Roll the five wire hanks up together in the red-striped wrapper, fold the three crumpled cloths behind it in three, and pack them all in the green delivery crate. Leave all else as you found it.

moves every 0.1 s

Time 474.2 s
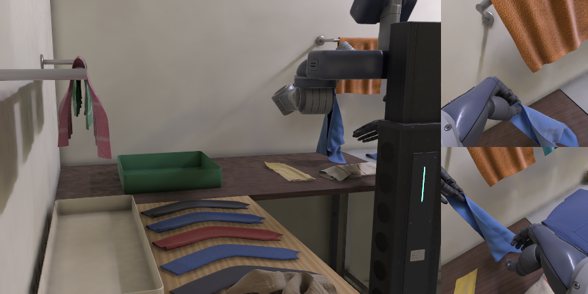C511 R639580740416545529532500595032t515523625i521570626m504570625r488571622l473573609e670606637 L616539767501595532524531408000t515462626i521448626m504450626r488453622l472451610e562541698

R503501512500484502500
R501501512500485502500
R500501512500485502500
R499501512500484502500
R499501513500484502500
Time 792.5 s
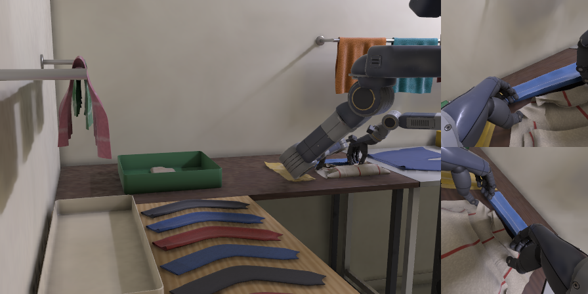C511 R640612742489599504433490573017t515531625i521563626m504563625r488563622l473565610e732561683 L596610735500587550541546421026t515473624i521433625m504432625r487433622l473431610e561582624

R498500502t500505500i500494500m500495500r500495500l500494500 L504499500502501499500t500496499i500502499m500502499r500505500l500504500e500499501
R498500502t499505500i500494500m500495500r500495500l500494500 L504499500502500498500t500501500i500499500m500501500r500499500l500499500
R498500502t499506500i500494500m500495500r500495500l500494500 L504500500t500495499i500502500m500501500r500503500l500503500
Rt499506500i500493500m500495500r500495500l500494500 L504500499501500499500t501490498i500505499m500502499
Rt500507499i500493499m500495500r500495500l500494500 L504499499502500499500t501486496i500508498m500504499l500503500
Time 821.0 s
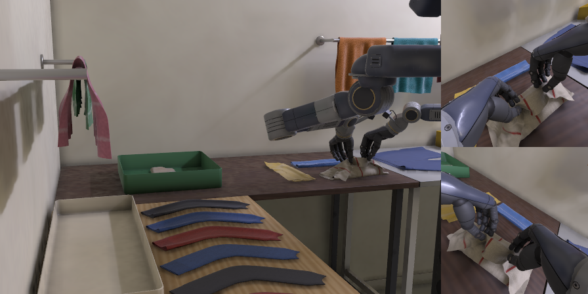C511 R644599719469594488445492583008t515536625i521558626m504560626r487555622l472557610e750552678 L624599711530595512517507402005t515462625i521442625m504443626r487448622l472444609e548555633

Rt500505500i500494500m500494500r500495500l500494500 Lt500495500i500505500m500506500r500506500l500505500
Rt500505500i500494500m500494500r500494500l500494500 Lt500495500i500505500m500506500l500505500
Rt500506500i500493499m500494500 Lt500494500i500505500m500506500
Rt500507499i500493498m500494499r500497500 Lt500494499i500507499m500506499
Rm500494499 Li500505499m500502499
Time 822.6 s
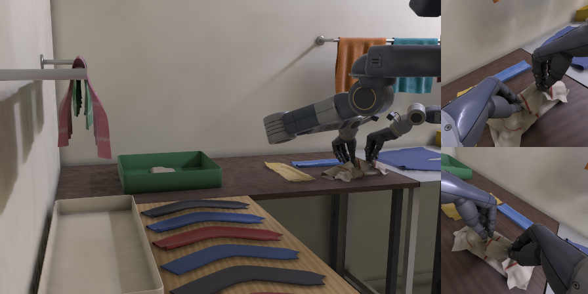C511 R645599714468594491445489583000t515542625i522549625m504552626r487547622l472549610e752554675 L625599706529594516517511402000t515459626i521446627m504451626r487454622l473451609e547557631

R502502492502500501500 L502502492502500501500
R502502492502500501500 L502502492502500501500
R502503492502500501500 L501503492502500501500
R502503492502500500500 L501503492502500500500
R501503493502500501500 L502503493503500500500
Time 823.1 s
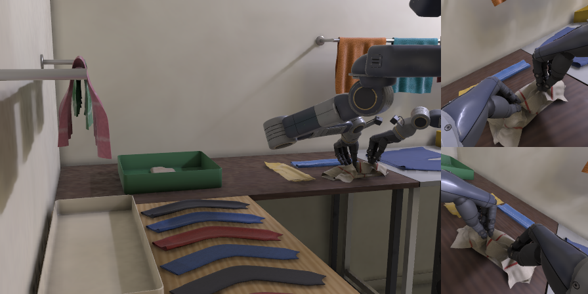C511 R646601710467594495445485582000t515542625i522549625m504552626r487547622l472549610e754558671 L626601702528594519517515403000t515459626i521446627m504451626r487454622l473451609e547560628

R501504495502500501500 L502504495503500501500e500503498
R501505495503500501500 L501504495502500501500
R501505495 L501505495502501501500
R501505495502500501500e502503495 L501505495502500501500
R501505495502500501500e502503495 L501505495502500501500
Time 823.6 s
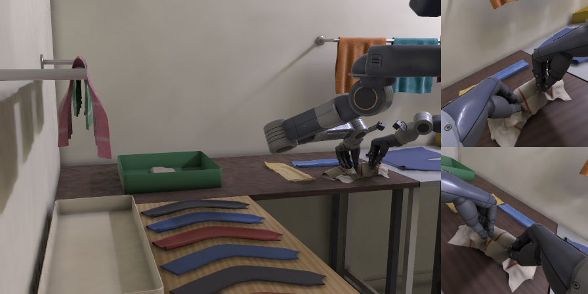C511 R647604708465594499445480581000t515542625i522549625m504552626r487547622l472549610e756562667 L626604700526594523516520403000t515459626i521446627m504451626r487454622l473451609e547563626

Re501504496 L501503497
R501500499501500500500
hold
R500500499
hold
Lr500499500
R500499498t501504499i499502501m500504501r499509503l497508502 L500500498t500494498i500501499m500495501r499490503l497492502
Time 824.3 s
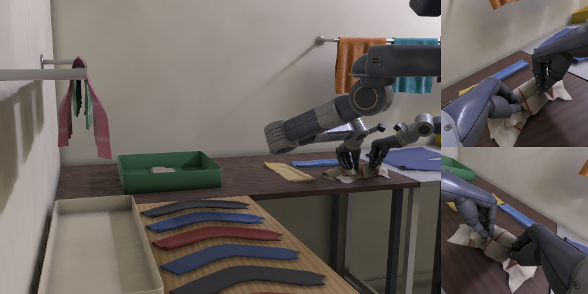C511 R647604708465594500445479581000t515542625i522549625m504552626r487547622l472549610e756564666 L627604700526594524516520403000t515459626i521446627m504451626r487454622l473451609e548564625

R500500497t500476503i502525504m499528503r497533504l494527503 L501500497t499522503i500477503m499470504r497471505l494472503
R501500496t500454500i501543502m500547500r497549501l497545497 L501500496t500546499i500461501m500454501r496449501l499454496
R501500497t501452498i500547499m500538499r500545497l502538494 L501501497t500548498i499460499m501456498r500458499l503461492
R500500497i498532496r504531494 L500501497i499473496m501475496r504470495l504478492
R500500497i498517496m500510497r505519493l503511495 L500500497m501489497r506479493l502490496
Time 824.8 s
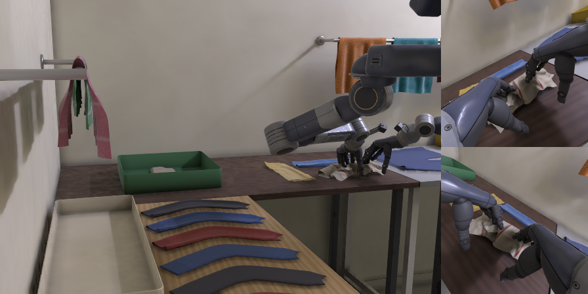C511 R647604706465594500445479581087t515494625i522596627m504597627r486601623l470595607e756564665 L627605698525594524516520403089t515506625i521403627m504400627r486402624l472405607e548564625

R501498496t500496499m500506498l502508496 L501497497r504483493l500493497
R501496496499500500500r500499500 L501495496r500497499
R501494496499500499500r498494503 L501494496499500500500r498506502l500498499
R501494496499500499500r498494503 L500494496r498508503
R500494498 L500494498499500499500
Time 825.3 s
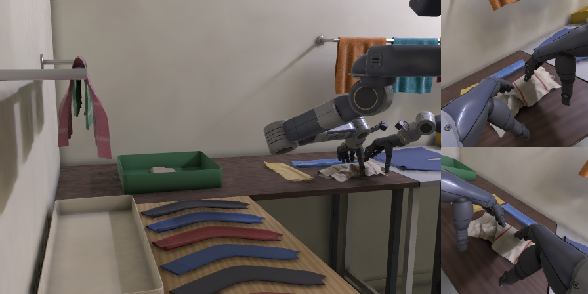C511 R648603705465594499445481581096t515490624i521600626m504603625r488606621l472603603e757563665 L627603697526594523516519403096t515509624i521397625m504397625r488393620l472399604e547564625

R500493502498500500500 L500493501498500499500
R499492503r500499500 L499493503
R498492503499500499500 L499493504499500499500
R499493503499500499500 L499493503499500499500
R499492503498500499500 L499492503498500499500
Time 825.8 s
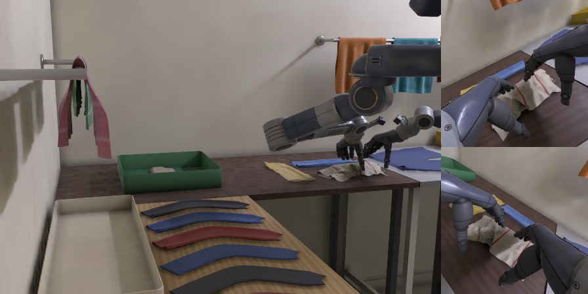C511 R647599706466594496445484582096t515490624i521600626m504603625r487604621l472603603e756559668 L627599698527594520516516403096t515509624i521397625m504397625r488396621l472398604e547561627

R499493503 L499492503
R499493504499500500500 L499493504499500500500
R499495504498500500500 L499496504498500500500
R499498505 L498498504e499493505
R498500505499500499500e497493507 L498500504499500499500
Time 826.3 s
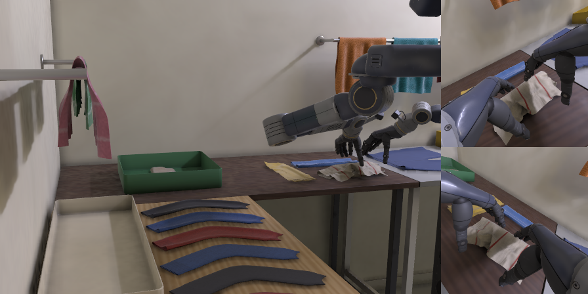C511 R647596709467594493445487582096t515490624i521600626m504603625r487604621l472603603e755556672 L626596701528594517516513402096t515509624i521397625m504396625r488396621l472398604e547558629

R498500505 L499500505
R499500505 L499500505499500500500
R499500504499500500500 L499500505499500500500
R499500504 L498500505
R498500505499500500500 L498500505499500499500
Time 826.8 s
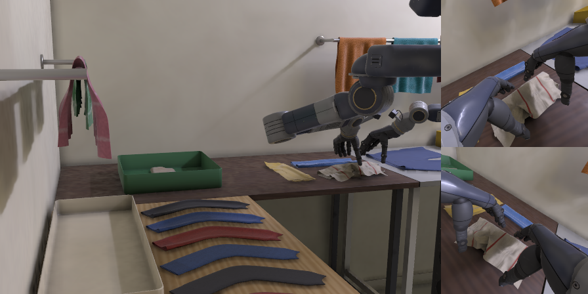C511 R646597712468594492445489583096t515490624i521600626m504603625r487604621l472603603e753554674 L626597704529595516517511402096t515509624i521397625m504396625r488396621l472398604e547557630

R498500505499500499500 L498500504
R499500505499500499500 L499500504499500500500
R499500504 L499501505499500500500
R499500505499500500500 L499500505
R499500505 L499500504499500499500
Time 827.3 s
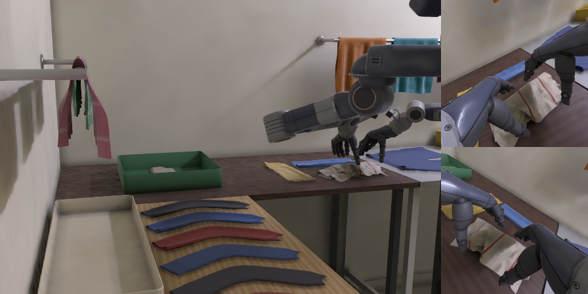C511 R645597715469594489445491583096t515490624i521600626m504603625r487604621l472603603e752553676 L625597707530595514516509402096t515509624i521397625m504396625r488396621l472398604e547556631

R498500504499500500500 L498500504
R498500503 L499500503
hold
hold
hold
R501502501501499498500t500497499i500506498m500504500r500503500l500502499 L499503501499500502500t500503499i500497499m500497500r500497500l500498499
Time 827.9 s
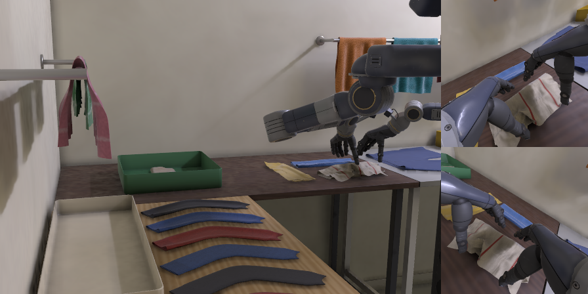C511 R645597716469594488445492583096t515490624i521600626m504603625r487604621l472603603e751552677 L624597708530594513517508402096t515509624i521397625m504396625r488396621l472398604e547556632

R502506504502498496500 L498506503498500504500
R502507506502498495500 L498507504498500505500l500498499
R501507506502498496500 L498507503499501504500
R501507505502498496500 L498506503499501504500e503495507
R502507505502498496500 L498506503499500504500e503494508
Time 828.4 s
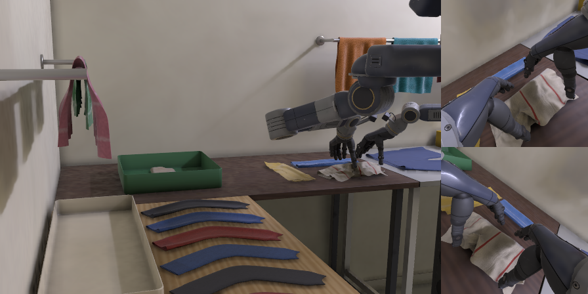C511 R646601720477597491441494581096t515488623i521603625m504607625r487607621l472605602e748551679 L623601710523597510515506401096t515512623i521394624m504394625r488393621l472396602e549554635

R501508503e498497503 L499508502
R500509501 L500510500500500501500
R500509499 L501510499
R500510499 L500510499
R500510499 L500509499
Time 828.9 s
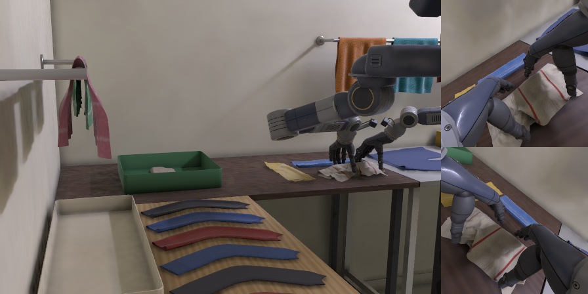C511 R646606721479597491440494580096t515488623i521604625m504607625r487607621l472605602e748552679 L623606711521597509515506401096t515512623i521394624m504394625r488393621l472396602e550556636

R500509499 L500509499
R500507499 L500508499
R500506500 L500506500
R500506499 L500505500
R500506498 L500505499
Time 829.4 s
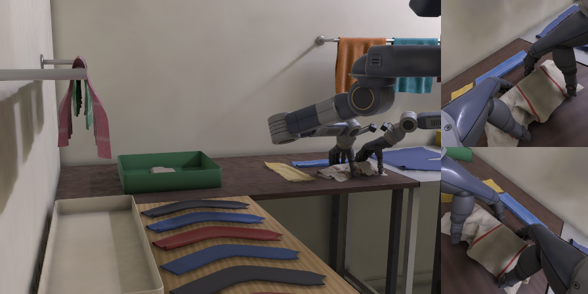C511 R646611721479597491440494580096t515488623i521605624m504607625r487607621l472605602e747555679 L623611711521597509515506401096t515512623i521394624m504394625r488393621l472396602e551558635

R500503499i501502499 L500503498
hold
L500500499
hold
Ri500504499
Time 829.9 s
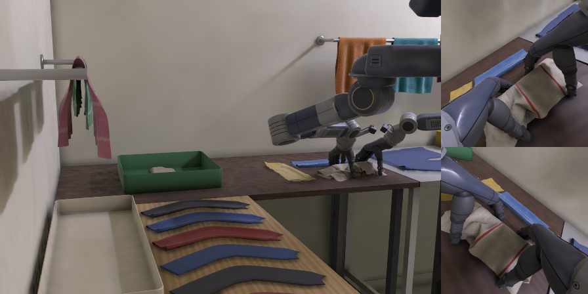C511 R646612721479597491440494580096t515488623i521604625m504607625r487607621l472605602e747555678 L623612711521597509515506401096t515512623i521394624m504394625r488393621l472396602e551559635

hold
hold
Ri500499500 Li501501500
hold
hold
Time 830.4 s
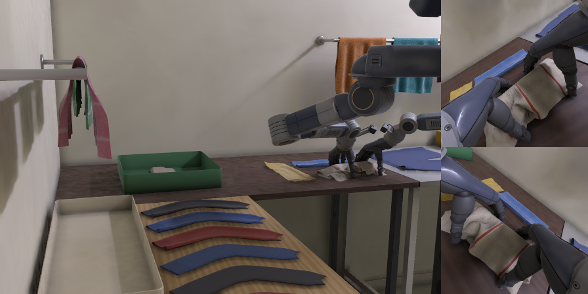C511 R646612721479597491440494580096t515487623i521606624m504607625r487607621l472605602e747555678 L623612711521597509515506401096t515512623i522394624m504394625r488393621l472396602e551559635

hold
hold
hold
Li499501500
hold
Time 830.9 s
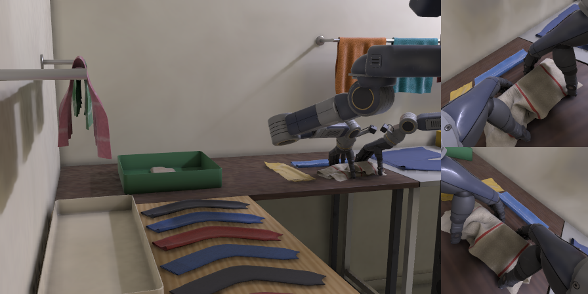C511 R646612721479597491440494580096t515487623i521606624m504607625r487607621l472605602e747555678 L623612711521597509515506401096t515512623i521394624m504394625r488393621l472396602e551559635

hold
Li500503501
Li500505502
Li500506502
Li500507502
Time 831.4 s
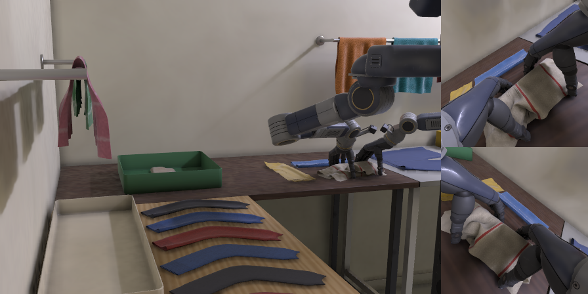C511 R646612721479597491440494580096t515487623i521606624m504607625r487607621l472605602e747555678 L623612711521597509515506401096t515512623i521397625m504394625r488393621l472396602e551559635

Li500506502
Li500506501
Li500506501
hold
Li500504501
Li500504501
Li500505501
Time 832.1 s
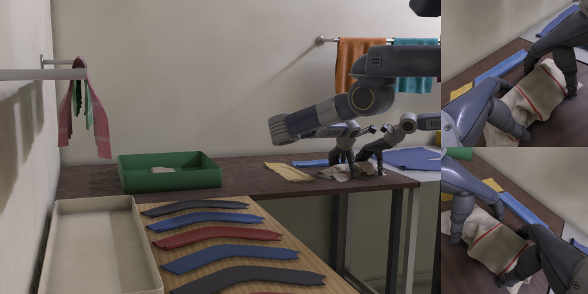C511 R646612721479597491440494580096t515487623i521606624m504607625r487607621l472605602e747555678 L622612711521597509515506401096t515512623i521402626m504394625r488393621l472396602e551559635

hold
Li500505501
Li500505501
hold
Li500506501
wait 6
Lt501499500
hold
hold
Lt500499500
hold
Lt499498500
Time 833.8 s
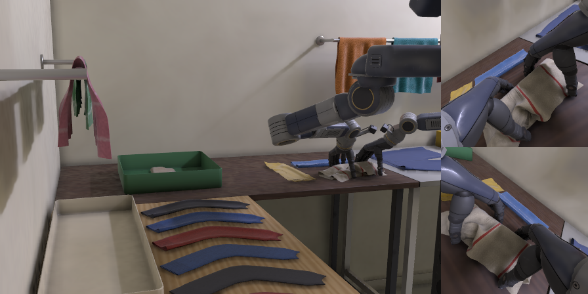C511 R646612721479597491440494580096t515487623i521606624m504607625r487607621l472605602e747555678 L623612711521597509515506401096t516512622i521404626m504394625r488393621l472396602e551559635

Lt499497500
Lt499496500
Lt499496501
hold
hold
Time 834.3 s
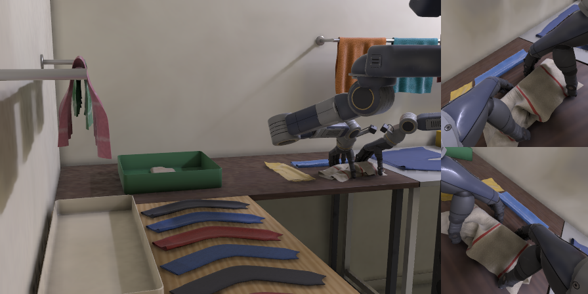C511 R646612721479597491440494580096t515487623i521606624m504607625r487607621l472605602e747555678 L623612711521597509516506401096t515511622i521403626m504394625r488393621l472396602e551559635

hold
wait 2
R500500499t500507501i500496501m500497500r500497500l500498501 Lt499492503i500507502m500503500r500504500l500502501
R500500499499500499500t500517501i500484501m500489500r500489500l500492504 L500501499499501500500t499482502i500499500m500511500r500512500l500508504
R500501498t500517501i500484501m500488500r500488500l500492504 L500501498498501499500i500497499m500512500r500513500l500508504
Ri500487500m500488500r500488500 Lt500499500i500497499m500512500r500513500
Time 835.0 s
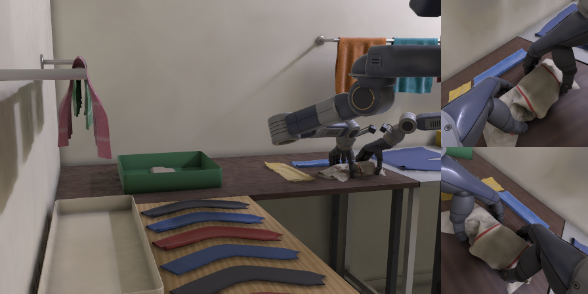C511 R646612721479597490440495580078t515502624i521593625m504596625r487595621l472597606e746555679 L623612711522597507515504401079t515497625i521401626m504405625r488405621l472403606e551559635

R500500499499500500500t500497500i500503500m500488500r500488500l500494503 L499501499m500512500r500513500l500506503
R500500499m500488500r500488500l500488503 Lm500512500r500513500l500513503
Rm500488500r500489500 Lm500512500r500505500l500511502
Rt500515501i500490501m500501500r500499500l500496501 L500499499t500492501i500504501m499500500r500494500l500499500
Rt500528500i499483501m500500499r500503500 Lt500479502i500511502m500501500r500493500
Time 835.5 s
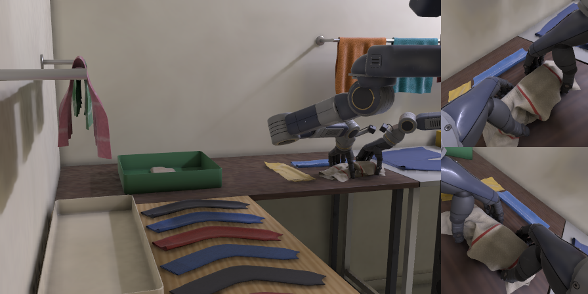C511 R646612721479597490440496580069t516504625i521590626m504585625r487582622l473586609e746555679 L622612711522597507515504401079t515503625i521401626m504415625r488413621l472411609e551559635

Rt501536496i499481500m500498499 Lt501468500i500516502m500503499r500496500l500496500
Rt501529495i500485499m500494499r501500500l500499500 Lt501470499i500515501m500506499
Rt501527494i500482498m501492499r500496500l500496500 Lt501477497i500511499m500507499r500503500l500503501
Rt501520494i500481497m501489499r500490500l500490500 Lt501478494i500516497m500514499r500508500l500508500
Rt500515496i500483498r500490500l500491500 Lt500482494i500517497m500515499r500514500l500515500
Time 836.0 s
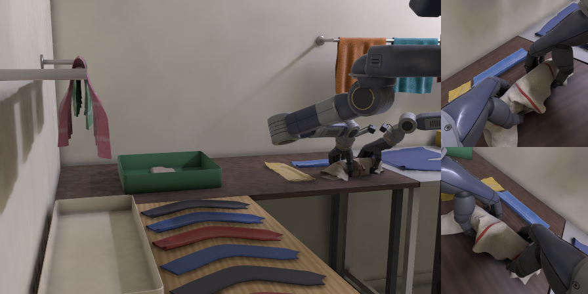C511 R646612721479597490440496580041t517524623i521582625m504579624r488578622l473579610e746555679 L622612711522597507515504401042t517476624i521418626m504422625r488417621l472416610e551559635

Rt500510498i500486499m500493500 Lt500483495r500514500l500513499
Rt499507499i500489499m500495500r500496500l500497500 Lt499488497i500511499m500512499r500511500l500509500
Rt498504500i500491500m500496500r500497500l500498500 Lt499492498i500508499l500505500
Rt498503500i500493500m500497500l500498500 Lt499494499i500507499m500509499r500503500
Rt498502500m500498500r500498500 Lt498496499i500505499r500502500l500502500
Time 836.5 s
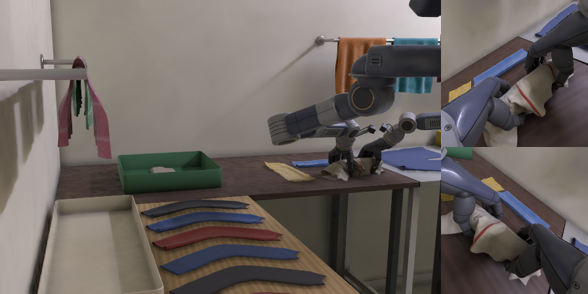C511 R646612721479597490440496580042t517521624i522579626m504576625r488573622l473575609e746555679 L622612711522597508515505401041t517480624i521421625m504427626r488431621l472429609e551559635

Rt499502499r500498500l500498500 Lt498497499i500503500r500502500
Ri499496499 Lt498497499l500502500
Rt499502500 Lt499498500i500502500l500501500
Rt499501500 Lt499498500i500501500m501505499
Ri500497500 Lt499498500
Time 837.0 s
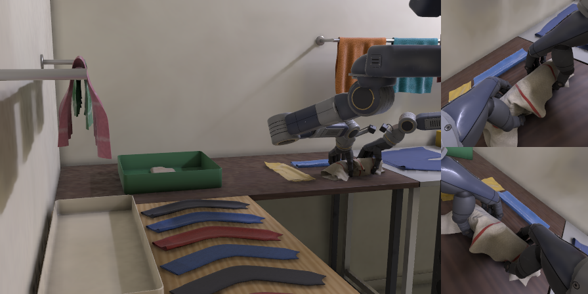C511 R646612721480597490440496580043t516519624i521578625m504575625r488572622l473573609e746555679 L622612711522597508515505401042t516483624i521422625m504429626r488432621l473430609e551559635

hold
Lt499498500
Ri500498500
Rt499501500
Rm500501500
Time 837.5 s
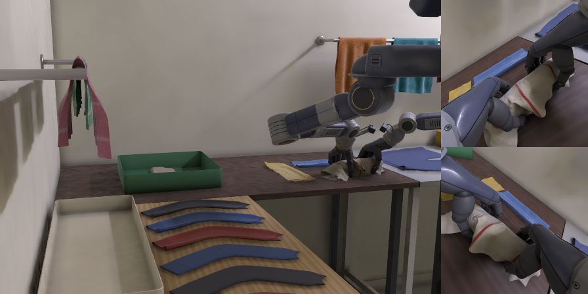C511 R646612721480597490440496580043t516518624i521578626m504575625r488572622l473573609e746555679 L622612711522597508515504401042t516483625i521423625m504429626r488432621l473430609e551559635

Rt499504500i500496500m500499500 Lt499495499i500501499
Rt500513498i500492499m500497500 Lt500486497i500506499m500507498
R500500499501500500500t501523495i499487498m500494499 Lt501476494i500511498m500510497
Rt502529492i499483497m500493498r500498500 L500500499501500501500t501470492i500514498m500511497
R500500499501500501500t502529492i499482497l500499500
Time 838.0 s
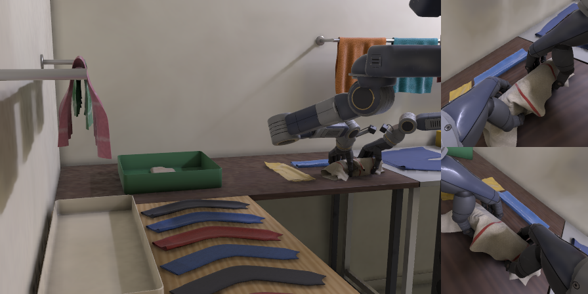C511 R646612721480597491440495580040t516521624i521578626m504574625r488571622l473573609e746555679 L622612711521597508515505401037t516478624i521423625m504430625r488432621l473430609e551559635

Rm500492498 Lt501476494i500513498r500501500
R500500499r500498500 Lt500481495i499512498m500510498l500502500
Ri500481496l500499500 Lt501478494i499514498m500510498r500502500
Rt501528491 Lt501475493i500516498m500511497
Lt501473492i500517497m500511497
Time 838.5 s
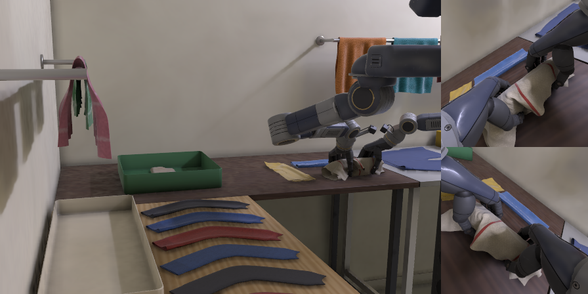C511 R646612721479597491440494580039t517522624i521578625m504574625r488570622l473571609e747555678 L622612711521597508515505401033t517477624i521423625m504433625r488434621l473432609e551559635

Lm500511497l500501500
Lr500501500
Lt501477493r500502500l500502500
Rt501528492 Lt501484496i500513498r500503500l500503500
Lt500489498i500510499m500503500
Rm500492498r500498500l500499500 Lt500491498i500508499m500502500
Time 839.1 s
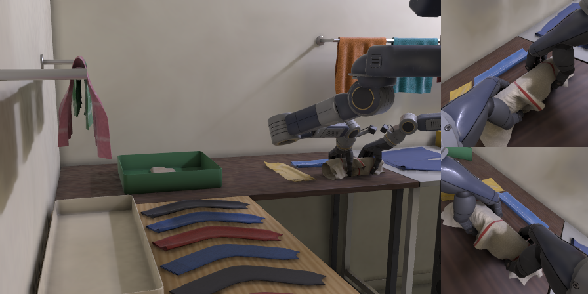C511 R646612721479597492440494580038t517522624i521577625m504574625r488570622l473571609e747556678 L622612711521598508515505401026t516474624i521426625m504439625r488436621l473436609e551559635

Rt502535488i500478496m500490498 Lt500488497i500510499m501503499r500502500l500501500
Rt502538485i500476494m501489497 Lt500487497
Rt502535487i500478495 Lt500486497i500511499
Rt502538485i499476494
Rm500489497 L501500499501500500500t500486497
Ri499475494r500497500 Lt500487497i500510498
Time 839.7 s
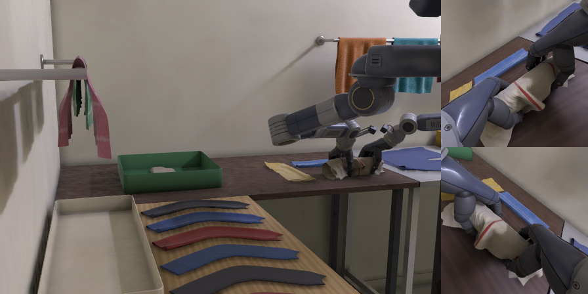C511 R646612721479597492440494580037t517523624i520577625m504573625r488570622l473571610e747556678 L622612711520597509515506401026t516474624i521426625m504439624r488438621l473436609e551559635

Rt502534488i500478496m500490498l500499500 Lt500488497i500509498r500501500
Rt501528491i500481496m500492498 Lt500489498i500508499m500503500
Rt502531490i500480496m501491498
Rt502535487i500477495m501489497 Lt500490498
Rt502532489i500479496m501490498 Lt500491498l500501500
Rt502536487i500477495m500489497 Lt499492498i500506499m500502499
Rt503539485i500475494m500488497l499499500 Lt499494499m500501500
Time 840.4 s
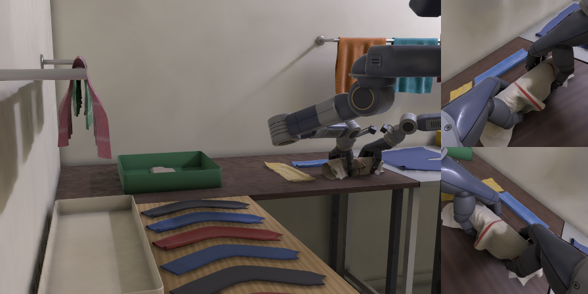C511 R646612721479597492440494580036t517523624i521576625m504572625r488570622l473570610e747556678 L622612711521597509515506401026t516475624i521427625m504440625r488439621l473437609e551559635

Rr500497500 Li500505500
hold
L500500499
Lt499495499r500501500
Rt503540484 Lt499496499i500504499
hold
Lt499497500
Lt499494500i500504500
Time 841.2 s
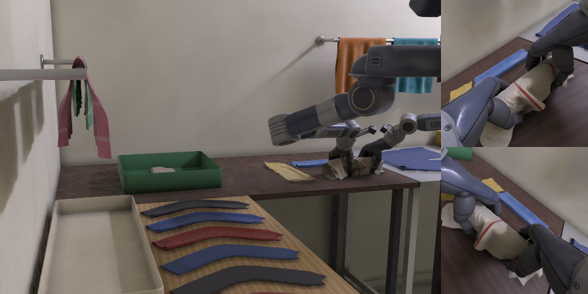C511 R646612721479597492440494580036t517523624i521576625m504572625r488570622l472569610e747556678 L622612711521597509515506401027t516476624i521427625m504440625r488439621l473437609e551559635

Rr500496499l500499500 Lt500492499i500505500
L500499499t499494499
R500499499 Lt499495499l500501500
L500498499t499496499i500504499
R500498499t502537486i499476495 L500497499t499496499
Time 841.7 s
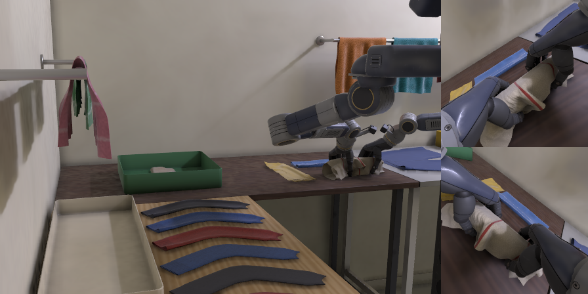C511 R646612721479597491440494580035t517523624i521575625m504572625r488569622l472568610e747556678 L622612711521597509515505401027t516476625i521427625m504440625r488439621l473438609e551559635

R500497499t502534488i499478495m500490497
R500497499t501531490i500480496m500491498 L500497499t499497500i500503500
R500497499 L500497499
R500497499t500523494i500485497m501494498 L500497499e499495502
R500497499m501493498 L500497499r500501500
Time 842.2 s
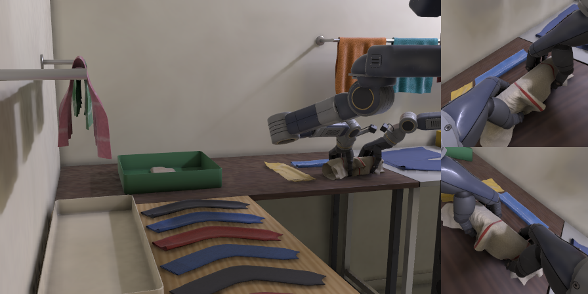C511 R646611721479597491440494580024t516530623i521570625m504568624r488567622l472568610e747555678 L622611711520597509515506401028t515477625i521429625m504439626r488440621l473438609e551558635

Rt501527492i500483497m501492498 L500497499
Rt501520493i500486497m500494499r500498500l500498500 Ll500501500
Rt501521493i500485497
Rt501522492i500484496m500493498
hold
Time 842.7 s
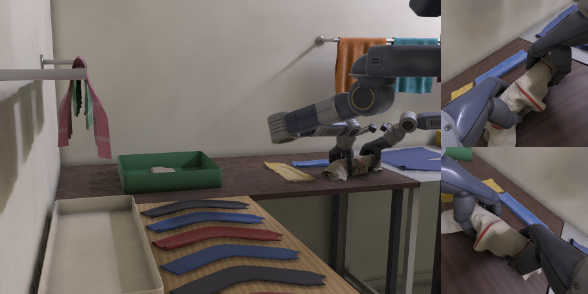C511 R646611721479597491440494580022t517532623i521570625m504568625r488565622l472566610e747555678 L622611711521597509515506401027t515476625i521429626m504439626r488440621l473439609e551558635

Rt501519493i500486496r500498500
Rt501517494i499487497m500494498
Rt501516495m500494499 Lt500493498i500504499m500503499
Lt500488498i500506499m500504499
Rt500513496i500489498m500495499 Lt500488498
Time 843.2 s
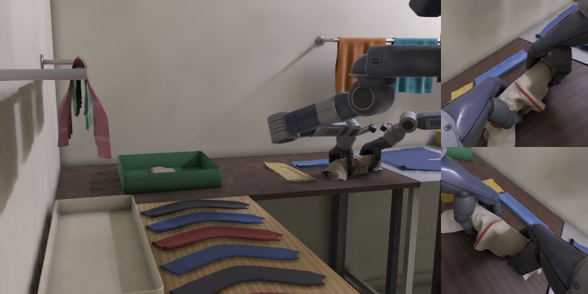C511 R646611721479597491440494580022t517532623i520570625m504568625r487564622l472566610e747555679 L622611711521597509515506401025t516474624i521429625m504439626r488440621l473439609e551558635

Rt500511497i500490498m500496499l500499500 Lt500489498i500506499
Rt500513497i500489498 Lt500487497i500508499m500506498r500501500
R500499499t500515496i500488498m500495499 Lt501485496i500509498
Rt500516495 Lt501483495i500511498m500507497l500501500
Ri500487497m500494498r500499500 Lt501481495m500508497
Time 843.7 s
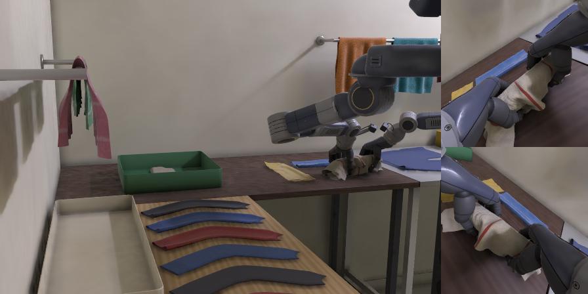C511 R646611721479597491440494580022t517532623i520570625m504568625r488564622l472565610e747555679 L622610711521597509515506401023t517472624i521430626m504439626r488441621l473440609e551558635

Rt500517495l500499500 Lt501480494i500512497
Lt501479494i500513497m501509497
Lm501509496
Lt500481494r500501500
Lt499484495i500511497m500509496
hold
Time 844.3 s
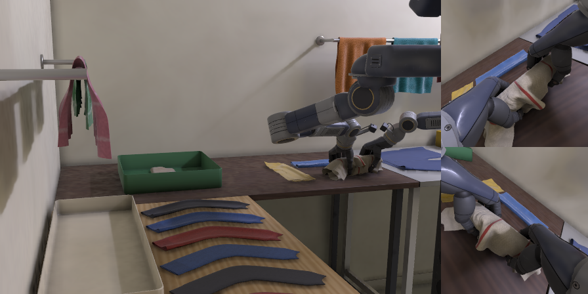C511 R646611721479597491440494580022t517532623i520570625m504567625r487564622l472565610e747555679 L622610711520597509515506401021t517471624i521430625m503438627r488442621l473440609e551558635

R500498499 L500498499t500483495
R500497499 Lt500481494i499512497m501509496
R500497499 L500497499t500480494
R500497499 L500496499m501510496
R501497499
